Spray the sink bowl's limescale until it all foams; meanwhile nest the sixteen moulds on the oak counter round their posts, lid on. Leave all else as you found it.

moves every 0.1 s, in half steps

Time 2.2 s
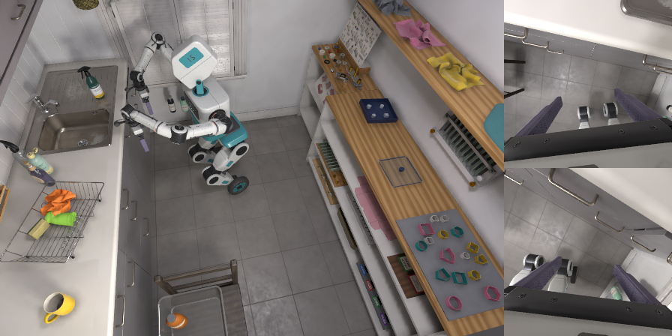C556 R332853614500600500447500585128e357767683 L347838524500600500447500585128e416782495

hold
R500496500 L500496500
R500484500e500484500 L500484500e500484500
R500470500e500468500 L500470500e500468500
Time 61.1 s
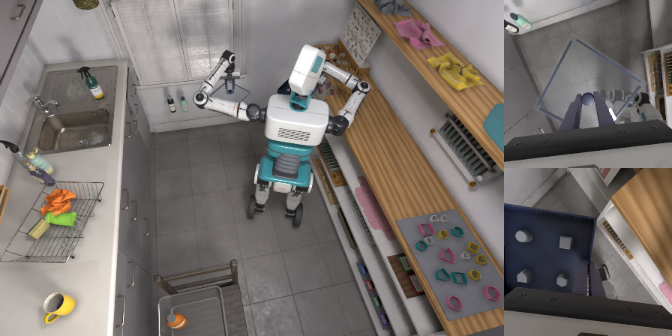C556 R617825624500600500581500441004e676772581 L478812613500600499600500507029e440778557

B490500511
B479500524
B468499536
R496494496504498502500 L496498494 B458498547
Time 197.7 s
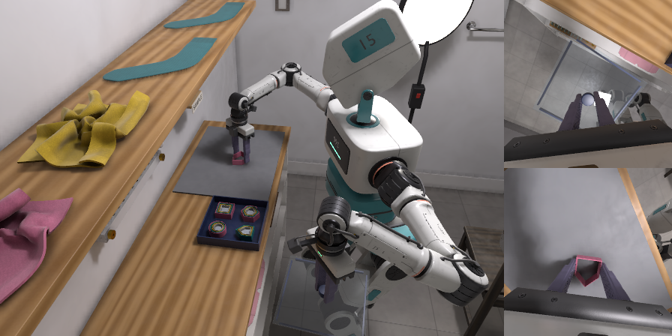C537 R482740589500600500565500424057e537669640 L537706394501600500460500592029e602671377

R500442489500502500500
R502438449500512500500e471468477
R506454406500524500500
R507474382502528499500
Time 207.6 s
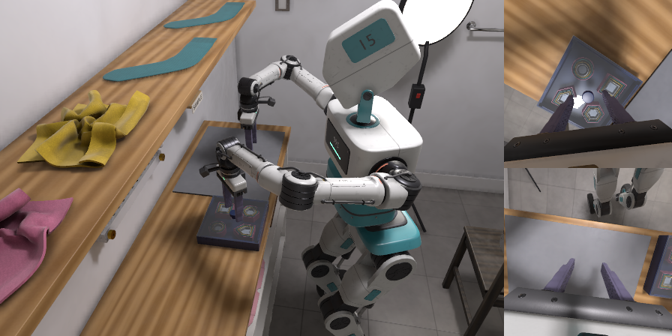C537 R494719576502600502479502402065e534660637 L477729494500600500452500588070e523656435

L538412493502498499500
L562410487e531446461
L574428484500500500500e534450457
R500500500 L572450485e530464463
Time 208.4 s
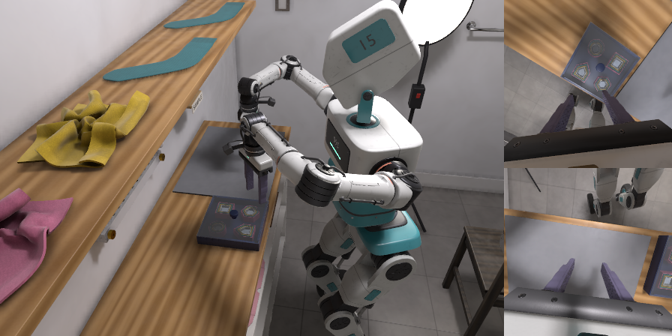C537 R494719576502600502479502402065e534661636 L497708490500600501451499587070e532643423

hold
hold
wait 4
L498502501
hold
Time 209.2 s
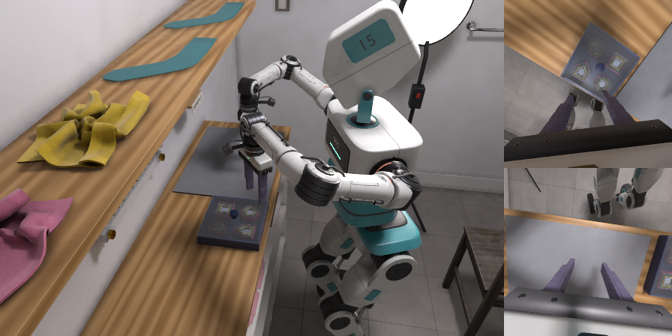C537 R494719576502600502479502402065e534661636 L497708490500600501451499587070e532643423

hold
hold
hold
hold
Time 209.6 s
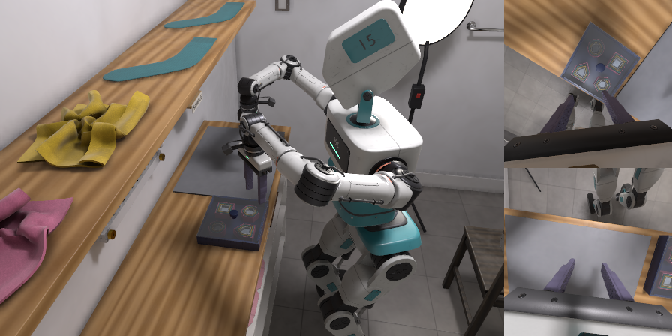C537 R494719576502600502479502402065e534661636 L497708490500600501451499587070e532643423

hold
hold
hold
hold
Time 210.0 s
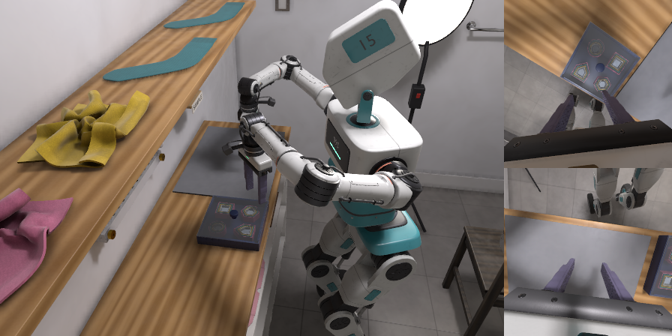C537 R494719576502600502479502402065e534661636 L497708490500600501451499587070e532643423

done
